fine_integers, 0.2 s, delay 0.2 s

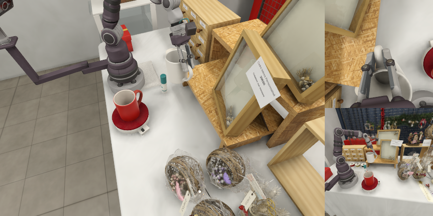R 238 208 214, 37 14 -92, 37 -93 1, 14. Camera 686 15 588, -63 13 -77, 29 95 -8
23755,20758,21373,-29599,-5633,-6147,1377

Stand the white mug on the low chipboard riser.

20532,30434,22811,-28040,-9707,-5418,5
